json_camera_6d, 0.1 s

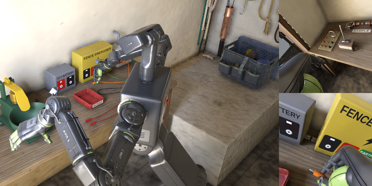R -266 -75 2151, -24 89 40, -61 -46 65, 0, tips 17 34 124, 17 55 126, 7 44 63, -10 42 56, -22 41 51. L -383 176 1249, -9 72 68, 99 -2 14, 96, tips 15 12 123, 21 -106 124, 4 -106 125, -13 -107 122, -28 -104 102. Base. Camera 1181, 8 -83 -55
{"right": {"position": [-0.266, -0.075, 2.151], "rotation": [-0.756, 0.088, -0.649, -0.610, -0.456, 0.648], "gripper": 0.000, "thumb": [0.017, 0.034, 0.124], "index": [0.017, 0.055, 0.126], "middle": [0.007, 0.044, 0.063], "ring": [-0.010, 0.042, 0.056], "little": [-0.022, 0.041, 0.051]}, "left": {"position": [-0.383, 0.176, 1.249], "rotation": [-0.115, -0.689, 0.716, 0.990, -0.017, 0.143], "gripper": 0.096, "thumb": [0.015, 0.012, 0.123], "index": [0.021, -0.106, 0.124], "middle": [0.004, -0.106, 0.125], "ring": [-0.013, -0.107, 0.122], "little": [-0.028, -0.104, 0.102]}, "base": [0.000, 0.000, 0.000]}

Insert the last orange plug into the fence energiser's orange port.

{"right": {"position": [-0.249, -0.101, 2.156], "rotation": [-0.864, -0.012, -0.504, -0.436, -0.485, 0.758], "gripper": 0.000, "thumb": [0.021, 0.058, 0.115], "index": [0.020, 0.032, 0.115], "middle": [0.007, 0.044, 0.063], "ring": [-0.010, 0.042, 0.056], "little": [-0.021, 0.040, 0.052]}, "left": {"position": [-0.383, 0.176, 1.249], "rotation": [-0.115, -0.688, 0.717, 0.990, -0.016, 0.143], "gripper": 0.096, "thumb": [0.015, 0.012, 0.123], "index": [0.021, -0.106, 0.124], "middle": [0.004, -0.106, 0.125], "ring": [-0.013, -0.107, 0.122], "little": [-0.028, -0.104, 0.102]}, "base": [0.000, 0.000, 0.000]}
